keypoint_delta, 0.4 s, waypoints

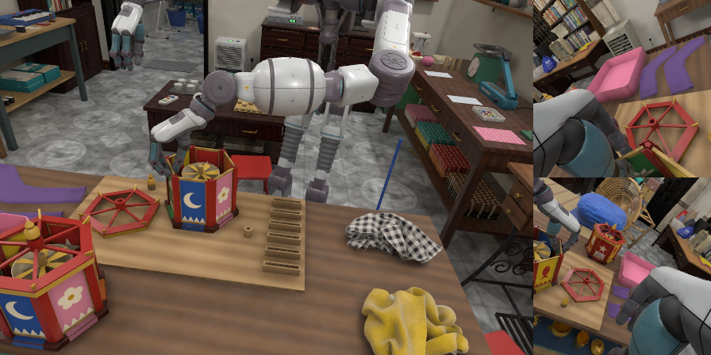R -395 350 1153, 0 100 0, -27 0 -96, 34, tips 21 31 153, 30 85 155, 6 85 154. L -214 518 818, -6 100 -3, 87 7 48, 4, tips 21 -44 153, 30 -66 155, 6 -69 154. Camera 694, 5 54 84, 100 -8 0

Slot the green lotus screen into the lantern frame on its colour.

R507534444505500503496500496t500500500i500500500m500500500 L501478500514501508487499493t500506501i500485500m500492500
